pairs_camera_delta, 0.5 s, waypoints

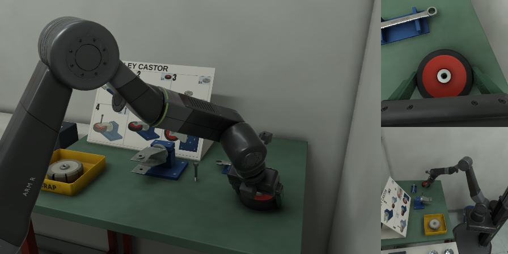R 174 174 890, 29 59 76, 86 19 -47, 99. Base. Camera 518, 0 -92 -38

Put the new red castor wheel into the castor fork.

position x=-40 y=-47 z=-25 rotation rx=-0.1 ry=-3.1 rz=-1.1 grip=-10 | base forward=+0 left=+0 turn_left=+0.0
